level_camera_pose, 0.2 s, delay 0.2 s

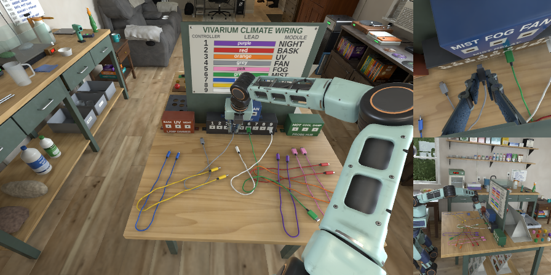R 118 577 652, 1 93 37, 100 1 -3, 17. Base. Camera 668, 0 70 72, 100 0 0
R529644413501593537600501497017 B500500500

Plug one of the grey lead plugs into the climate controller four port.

R532651416501593537600500497008
